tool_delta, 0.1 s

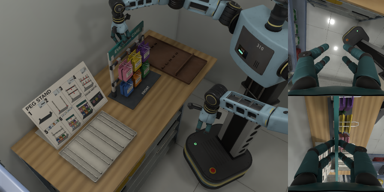R -121 851 1074, 3 100 1, 84 -2 -53, 4, tips 19 -9 131, 19 11 131, -19 11 131, -19 -9 131. L 265 936 591, -4 100 1, 36 1 93, 33, tips 19 25 131, 19 -25 131, -19 -25 131, -19 25 132. Base. Camera 2015, 0 77 63, 100 0 0

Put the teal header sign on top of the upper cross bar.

R500500501500500500506t500496500i500504500m500504500r500496500 L501500500500500500501t500500500i500500500m500500500r500500500 B500500500
